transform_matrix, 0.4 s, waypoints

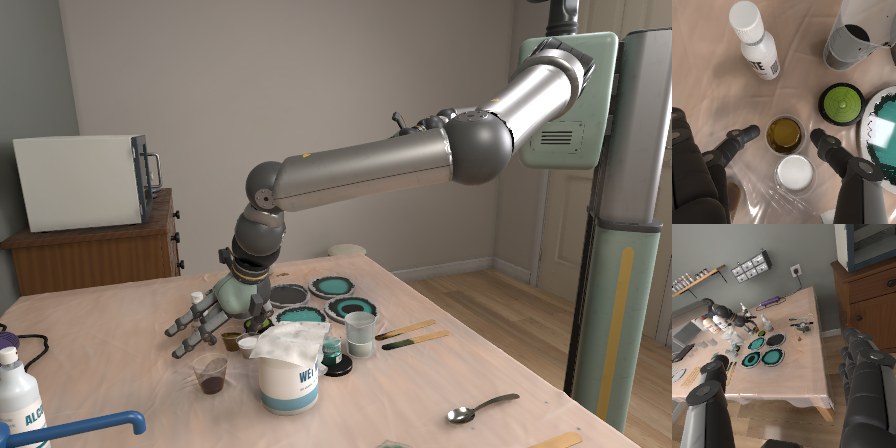R 500 -69 315, 46 83 -31, 77 -55 -33, 126, tips 0 -75 145, 23 74 147, 0 74 147, -23 74 147. L 563 606 33, 42 -13 -90, -48 -87 -9, 58, tips 0 40 145, 23 -103 129, 0 -36 147, -23 -102 129. Camera 113 1132 398, 40 -88 -24, -91 -41 -1
right matrix: 0.444 0.769 0.459 0.500 0.083 -0.545 0.834 -0.069 0.892 -0.332 -0.306 0.315; gripper: 0.126; thumb: 0.000 -0.075 0.145; index: 0.023 0.074 0.147; middle: 0.000 0.074 0.147; ring: -0.023 0.074 0.147
left matrix: 0.770 -0.484 0.415 0.563 -0.475 -0.870 -0.134 0.606 0.426 -0.094 -0.900 0.033; gripper: 0.058; thumb: 0.000 0.040 0.145; index: 0.023 -0.103 0.129; middle: 0.000 -0.036 0.147; ring: -0.023 -0.102 0.129

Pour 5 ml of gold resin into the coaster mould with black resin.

right matrix: 0.443 0.769 0.460 0.500 0.082 -0.545 0.834 -0.069 0.893 -0.332 -0.305 0.315
left matrix: 0.770 -0.485 0.415 0.562 -0.476 -0.870 -0.134 0.605 0.426 -0.095 -0.900 0.028; gripper: 0.044; thumb: 0.000 0.033 0.145; middle: 0.000 -0.028 0.147; ring: -0.023 -0.103 0.129
